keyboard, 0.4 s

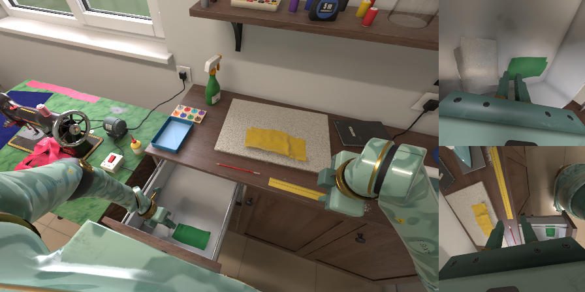R 248 427 204, 11 94 31, -30 33 -90, 35. L -196 834 241, 49 86 -17, 80 -52 -30, 13. Base. Head 20 52. Camera 1455, 0 79 62, 100 0 0

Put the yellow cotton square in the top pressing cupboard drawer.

L> a3 r3
